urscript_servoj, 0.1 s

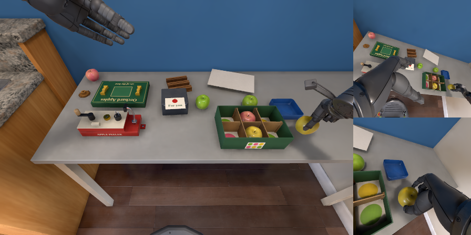R joints 54 78 -56 104 47 -73 76, 479 -489 115, 6 5 -100, 71 -71 0, 39, tips 15 10 125, 15 84 126, 6 44 66, -9 40 58, -21 40 54. L joints 91 42 -39 113 85 -95 111, 433 95 450, 3 -81 -59, -89 -28 35, 96, tips 15 12 123, 21 -106 124, 4 -106 125, -13 -107 122, -28 -104 102. Torso joints 284. Base. Head 0 46. Camera 95 -2 572, 66 0 -75, 0 -100 0
servoj([0.9480, 1.3533, -0.9690, 1.8113, 0.8242, -1.2726, 1.3300]) # right
rq_move(152) # right
set_thumb([0.015, 0.010, 0.125]) # right
set_index([0.015, 0.084, 0.126]) # right
set_middle([0.006, 0.044, 0.066]) # right
set_ring([-0.009, 0.040, 0.058]) # right
set_little([-0.021, 0.040, 0.054]) # right
servoj([1.5862, 0.7356, -0.6806, 1.9803, 1.4879, -1.6605, 1.9420]) # left
rq_move(0) # left
set_thumb([0.015, 0.012, 0.123]) # left
set_index([0.021, -0.106, 0.124]) # left
set_middle([0.004, -0.106, 0.125]) # left
set_ring([-0.013, -0.107, 0.122]) # left
set_little([-0.028, -0.104, 0.102]) # left
set_torso([0.284])
set_base([0.000, 0.000, 0.0000])
set_head([-0.0011, 0.7983])

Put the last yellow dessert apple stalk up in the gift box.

servoj([1.0490, 1.2405, -0.9312, 1.7959, 0.8216, -1.4396, 1.2994]) # right
rq_move(190) # right
set_thumb([0.015, 0.024, 0.124]) # right
set_index([0.016, 0.070, 0.125]) # right
set_middle([0.006, 0.044, 0.064]) # right
set_ring([-0.010, 0.041, 0.057]) # right
set_little([-0.021, 0.041, 0.053]) # right
set_base([0.000, 0.000, 0.0001])
set_head([-0.0025, 0.7990])
